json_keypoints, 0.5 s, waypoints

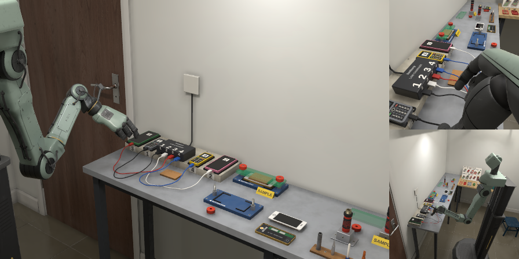R 597 -101 949, 54 -13 -83, -25 -97 -1, 44, tips 19 13 145, 20 99 146, 8 53 89, -13 48 79. Base. Camera -976 -1083 1728, 85 37 -38, 40 -92 0
{"arm": {"points": [531.6, -84.8, 1049.1, 604.4, -69.9, 949.6, 588.7, -131.6, 949.2], "thumb": [18.7, 13.3, 144.6], "index": [19.6, 99.2, 145.7], "middle": [8.2, 52.8, 89.1], "ring": [-13.4, 48.2, 79.4]}, "base": [0.0, 0.0, 0.000]}

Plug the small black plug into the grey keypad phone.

{"arm": {"points": [489.5, -74.7, 1073.2, 572.5, -60.8, 981.5, 556.9, -124.9, 981.4], "thumb": [19.8, 12.1, 147.1], "index": [19.4, 100.2, 148.8], "middle": [8.2, 52.9, 88.8], "ring": [-13.4, 48.4, 79.0]}, "base": [-0.1, 0.0, 0.000]}
